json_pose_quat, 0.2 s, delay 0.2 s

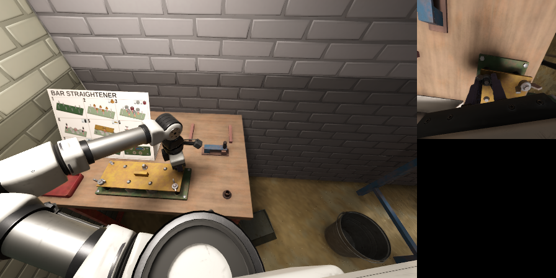R 590 64 76, 0 0 -100, -98 -20 0, 22. Base. Camera 247 -10 629, 64 -9 -76, -13 -99 0
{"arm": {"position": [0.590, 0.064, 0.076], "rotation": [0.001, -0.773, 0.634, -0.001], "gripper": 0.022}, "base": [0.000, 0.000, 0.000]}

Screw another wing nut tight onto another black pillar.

{"arm": {"position": [0.590, 0.066, 0.076], "rotation": [0.000, -0.429, 0.903, -0.001], "gripper": 0.000}}
